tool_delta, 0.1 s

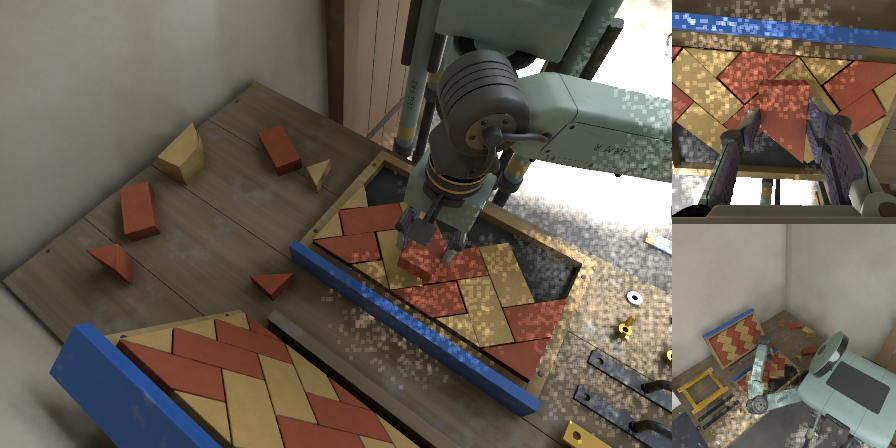R 125 492 282, -1 100 0, -84 -1 54, 50. Base. Camera 1454, -1 84 54, 100 1 0

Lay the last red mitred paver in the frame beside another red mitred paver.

R473440499500500532491
